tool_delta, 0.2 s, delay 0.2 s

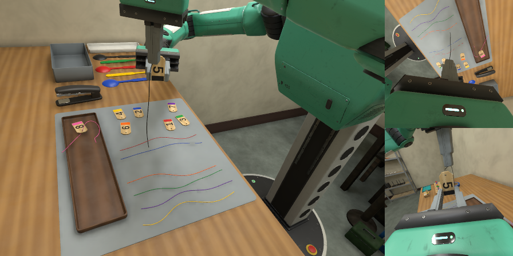R -49 252 522, 12 0 -99, -99 -1 -12, 29. L -53 187 468, 1 100 5, -98 0 19, 0. Base. Camera 483, 8 60 79, 99 -13 0

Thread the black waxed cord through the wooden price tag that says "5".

R500500500500500500471 L500496506498494485500 B500500500
